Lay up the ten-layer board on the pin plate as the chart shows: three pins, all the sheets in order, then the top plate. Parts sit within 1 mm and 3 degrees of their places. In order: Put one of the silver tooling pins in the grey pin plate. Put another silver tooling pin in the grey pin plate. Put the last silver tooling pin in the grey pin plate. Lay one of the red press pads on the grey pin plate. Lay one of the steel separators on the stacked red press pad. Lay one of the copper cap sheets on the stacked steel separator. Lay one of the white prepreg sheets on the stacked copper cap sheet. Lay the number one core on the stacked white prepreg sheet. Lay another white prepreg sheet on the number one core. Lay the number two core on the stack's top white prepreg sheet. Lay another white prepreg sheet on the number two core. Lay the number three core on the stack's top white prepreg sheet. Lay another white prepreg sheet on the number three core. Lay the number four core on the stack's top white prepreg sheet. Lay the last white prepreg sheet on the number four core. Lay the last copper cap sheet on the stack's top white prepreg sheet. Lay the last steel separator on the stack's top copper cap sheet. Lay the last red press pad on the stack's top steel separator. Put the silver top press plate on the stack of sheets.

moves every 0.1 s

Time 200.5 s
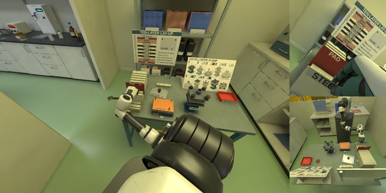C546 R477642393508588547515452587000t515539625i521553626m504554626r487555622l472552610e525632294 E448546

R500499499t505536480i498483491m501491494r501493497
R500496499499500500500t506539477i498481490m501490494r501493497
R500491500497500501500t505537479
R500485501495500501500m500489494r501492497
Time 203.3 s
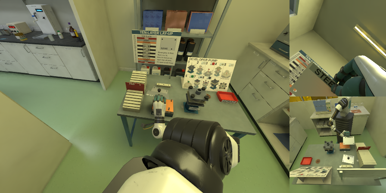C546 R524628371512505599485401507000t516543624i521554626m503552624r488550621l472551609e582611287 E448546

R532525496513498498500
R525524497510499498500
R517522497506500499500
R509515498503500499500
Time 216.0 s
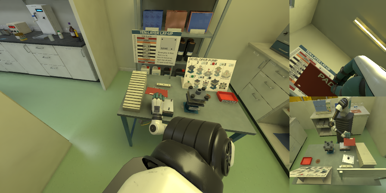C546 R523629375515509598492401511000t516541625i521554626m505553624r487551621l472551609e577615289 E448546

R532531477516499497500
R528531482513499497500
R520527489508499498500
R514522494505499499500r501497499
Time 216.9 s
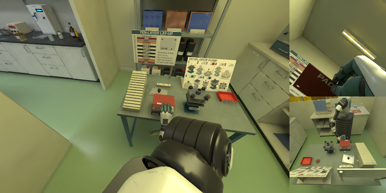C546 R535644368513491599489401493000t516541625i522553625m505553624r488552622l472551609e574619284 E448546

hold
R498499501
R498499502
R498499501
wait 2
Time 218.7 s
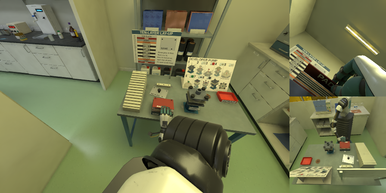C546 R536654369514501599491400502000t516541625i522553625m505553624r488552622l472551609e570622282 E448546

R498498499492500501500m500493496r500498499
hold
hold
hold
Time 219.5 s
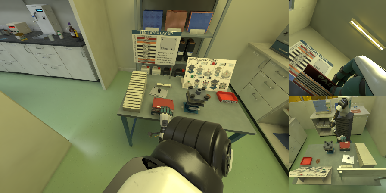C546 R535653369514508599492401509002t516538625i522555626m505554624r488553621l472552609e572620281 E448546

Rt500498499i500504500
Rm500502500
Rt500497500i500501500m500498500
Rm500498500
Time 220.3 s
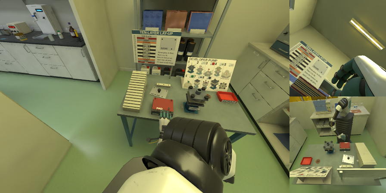C546 R532652357515512598494401513008t515534625i522558626m505555624r488557622l472556610e574620273 E448546

R479478493486504503500t500501500i499500500
R473482509484504503500m499502501r500501500
R468487519483504503500r500501500
R466490524483504504500
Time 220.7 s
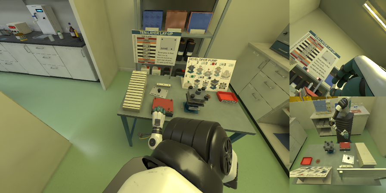C546 R521646362520536591500407537008t515535625i521558626m504557625r488558622l472561610e574620270 E448546

R465491525482503504500
R464492526482502504500t500501500m500501500
R464493527482502504500
R464495528482501504500
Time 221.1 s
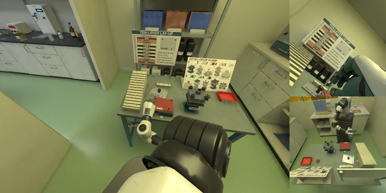C546 R507645373520560577507420560008t515536625i521558626m504558625r487558622l472561610e562627274 E448546

R462495529482500504500
R463494529482499504500
R463494528482499504500
R463494528482499504500
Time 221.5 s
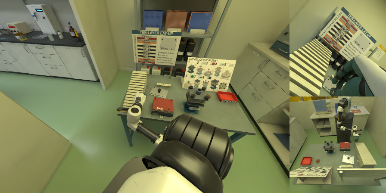C546 R491644385514580558511440579008t515536625i521558626m504558625r487558622l472561610e544633284 E448546

R464495526482498504500
R465494524482497503500
R465493523482497503500
R466491521482497504500
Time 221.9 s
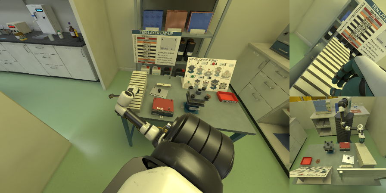C546 R476642395508593535510464593008t515536625i521558626m504558625r487558622l472561610e525631298 E448546

R467490519482496504500
R469489518482496503500
R472488517483496503500
R473486516483496504500
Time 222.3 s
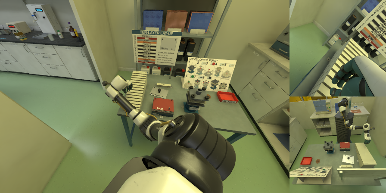C546 R463639402502600509505491599008t515536625i521558626m504558625r487558622l472561610e509622312 E448546

R480488511487496503500
R491493504494498501500
hold
hold
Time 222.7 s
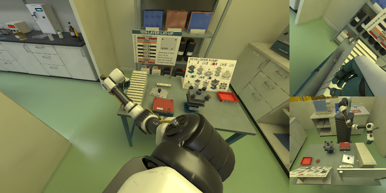C546 R459637404500600500503500600008t515536625i521558626m504558625r487558622l472561610e503616318 E448546

hold
hold
R500498498
R500497497
hold
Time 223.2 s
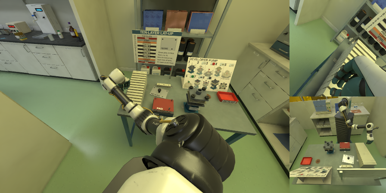C546 R459637403500600500503500600008t515536625i521558626m504558625r487558622l472561610e503616318 E448546

hold
hold
B500498496
B502493484
B504486467
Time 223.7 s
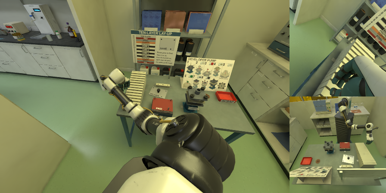C546 R459636404500600501503499600008t515536625i521558626m504558625r488558622l472561610e504616319 E448546

B506480452
B508475441
B508471435
B508471434
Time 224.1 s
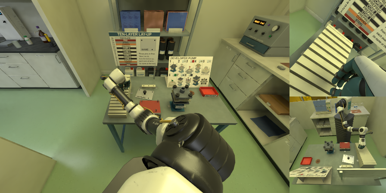C546 R459637404500600500503500600008t515536625i521558626m504558625r487558622l472561610e504616318 E448546

B507473437
B506477446
B505483459
B503490475
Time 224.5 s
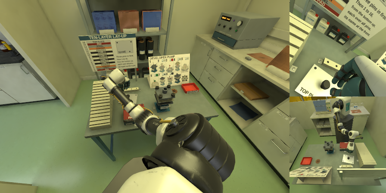C546 R458637402500600500503500600008t515536625i521558626m504558625r487558622l472561610e503617316 E448546

R498498497500500500500
hold
hold
hold
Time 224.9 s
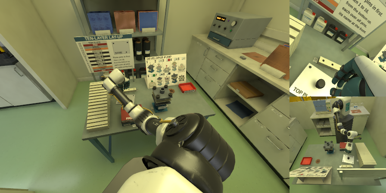C546 R458636403500600500503500600008t515536625i521558626m504558625r487558622l472561610e503617318 E448546

hold
hold
hold
hold
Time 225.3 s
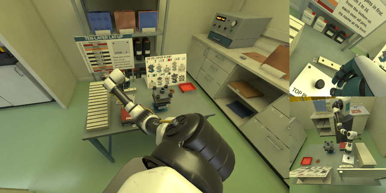C546 R459637403500600500503500600008t515536625i521558626m504558625r487558622l472561610e503616318 E448546

hold
hold
R498511511t500491500i500509500m500509500r500509500l501508500
R496525522t500479500i500518500m500520500r500516500l500519500
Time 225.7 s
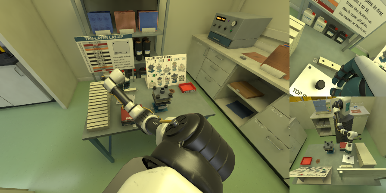C546 R458639405500600500503500600011t515534625i521559626m504560625r487560622l472563610e503616319 E448546

R496532520t500479499i500520500r500521500
R497533512i500514500m500513500l500513499
R499530504r500507500
R500523499t500498500l500503500
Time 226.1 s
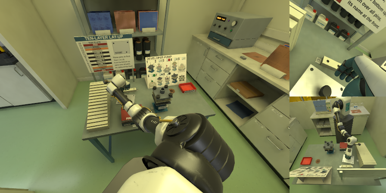C546 R457653411500600500503500600051t515514624i521579626m504579625r487581622l472581609e500614319 E448546

R501512498
R501503499
hold
hold
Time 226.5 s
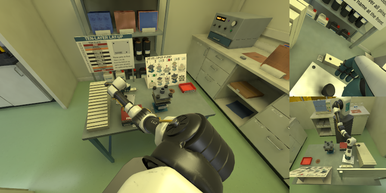C546 R457657412500600500503500600052t515513624i521580626m504580625r487581622l472583609e500614319 E448546

hold
hold
R500507498
R500516498500501500500
R500518498
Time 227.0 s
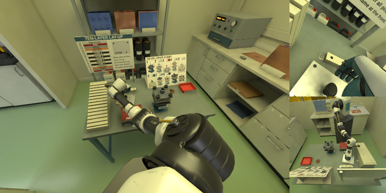C546 R457661411500600500503500600052t515513624i521580626m504580625r487581622l472583609e500614318 E448546

R499514498
R500511498
R500508498
hold
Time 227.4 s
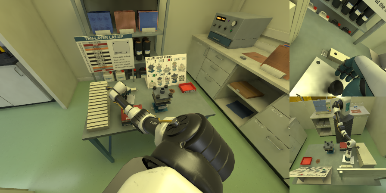C546 R457667411500600500504500600052t515513624i521580626m504580625r487581622l472583609e499615318 E448546

hold
hold
hold
Rt500506500i500495500m500495500r500495500l500496500
hold
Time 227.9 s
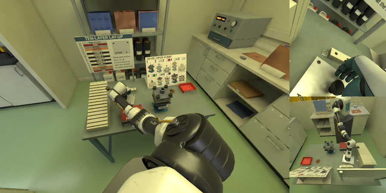C546 R457667411500600500504500600047t515516624i521577626m504577625r487578622l472580609e499615318 E448546

Ri500495500m500495500r500495500l500496500
Rt500504500i500494500m500495500r500495500l500496500
Rt500504500i500494500m500495500r500495500l500496500
Rt500504500i500494500m500495500r500495500l500496500
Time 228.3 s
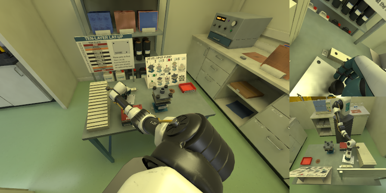C546 R457667411500600500504500600035t515521624i521570626m504571625r487572622l472575609e499615318 E448546

Rt500504500i500494500m500495500r500495500l500496500
Rt500504500i500494500m500495500r500495500l500496500
Rt500504500i500494500m500495500r500495500l500495500
Rt500504500i500499500m500500499r500494500l500495500
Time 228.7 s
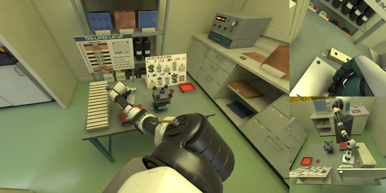C546 R457667411500600500504500600026t515525625i521565626m504567626r487566622l472570609e499614318 E448546

Rt500501499i500498499m500499499r500493500l500492500
Rt501515496i499491497m500495498l500492500
Rt502528490i499483494m500490497
Rt504537485i499478492m500488496
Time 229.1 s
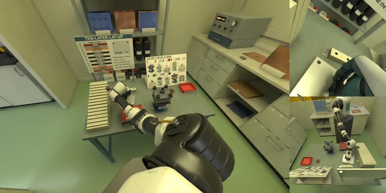C546 R457667411500600500504500600022t515528624i521563625m504567625r487560622l472562609e499615318 E448546

Rt503529489i499483494m500490496
R501493499t503524492i499486496m501490497r500499500
R501487499
R500479500t503527490i499484494m501488496
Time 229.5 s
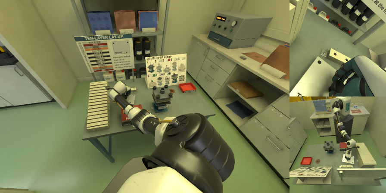C546 R457664411500600500504500600022t515529624i522562626m504568626r488559622l472561609e500615317 E448546

R500475499t503530488i498482493m501487495
R500468497500499500500t504534485i498480491m501485494
R501465494
R503462486500497499500
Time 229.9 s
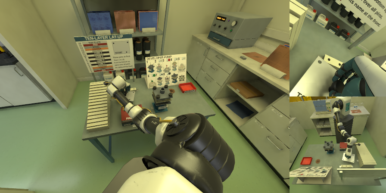C546 R458652410500600500503500600021t515529624i522562625m503568626r488559622l472561609e501615318 E448546

R506463475500496499500t504533485
R510466466500495500500
R513471460500494500500
R515476456499493500500
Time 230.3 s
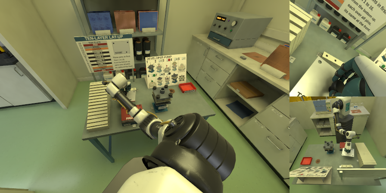C546 R462640395500600501495499600020t515530623i522562625m503568626r487559622l472561609e510621314 E448546

R517478454499493500500
R519481453500494500500
R519485453500494500500
R519490454499494499500
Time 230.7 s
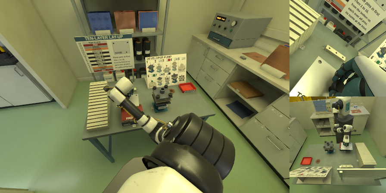C546 R470633376500600501485499599020t516530623i522562625m503568626r487559622l472561609e522627306 E448546

R518495459499494499500
R515503467500495499500
R511509476501496499500
R506512485502497499500
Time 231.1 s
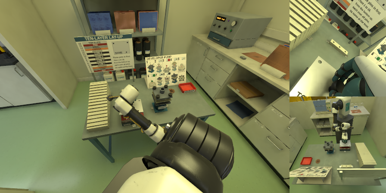C546 R476636364501600502479498598020t516530623i522562625m503568626r487559622l472561609e531631297 E448546

R502512493502498499500
R500507497502499499500
R500501499501499499500
R500498499
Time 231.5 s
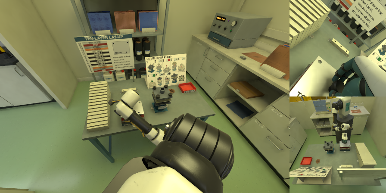C546 R476639363502600504476496597020t516530623i522562625m503568626r487559622l472561609e534633292 E448546

hold
Rt503532486i498480492m501484493
hold
R499499499
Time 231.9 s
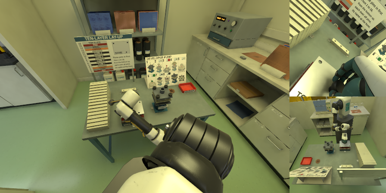C546 R476639363502600504476496597020t515530623i521562625m503567626r487559622l472561609e534632292 E448546

R498501498500501499500
R498503498
R498503498
R499504499
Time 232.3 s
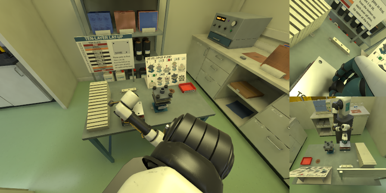C546 R476642363503600504477497597020t515530623i521562625m503567626r487559622l472561609e533633291 E448546

R500504499
R500503499
hold
hold
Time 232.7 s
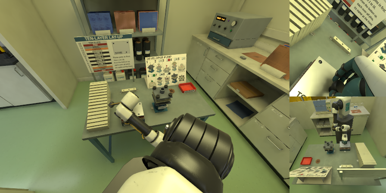C546 R476644363503600504477497597020t515530623i521562625m503567626r487559622l472561609e533633290 E448546

hold
hold
R499499500500499500500
R499500501500498500500
R498500500
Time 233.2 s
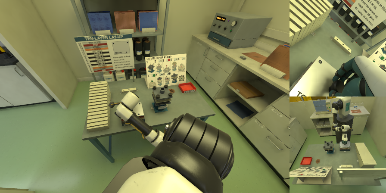C546 R476644363503600504476497597020t515530623i521562625m503567626r487559622l472561609e534633290 E448546

R496498498
R495498497
R497498496
Rm502483492
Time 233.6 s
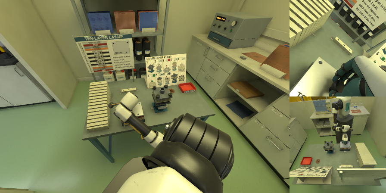C546 R475645363503600504476497597020t515530623i521562625m503567626r487559622l472561609e532634289 E448546

R501498497
R502498498
R503497498
R503497499
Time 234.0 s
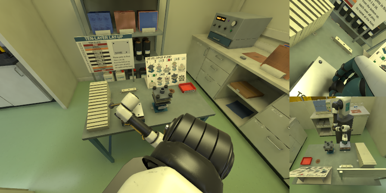C546 R476645362503600504476497597020t515530624i521562625m503567626r487559622l472561609e534634289 E448546

R503498500
R503498501
hold
R500498501
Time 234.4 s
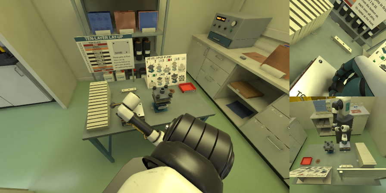C546 R477645363503600504475497597020t516530624i521562625m503567626r487559622l472561609e536633290 E448546

R499498501
R497498500
R496497499
R496497498
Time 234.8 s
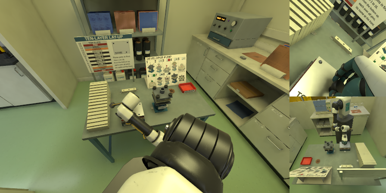C546 R476645363503600504476497597020t516530624i521562625m503567626r487559622l472561609e535633290 E448546

R497497498
R497497498
R498497497t502532486
R499498497
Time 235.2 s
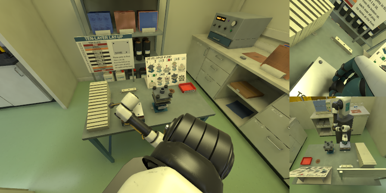C546 R475645363503600504476497597020t516530624i521562625m503567626r487559622l472561609e533634289 E448546

R501498497
hold
R502497499
R502498499
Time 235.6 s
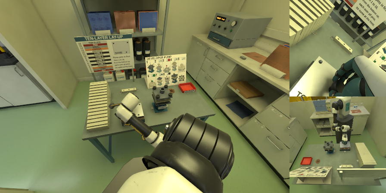C546 R476645362503600504476497597020t515530624i521562625m503567626r487559622l472561609e534633289 E448546

R502498500
hold
R500498500
R499498500
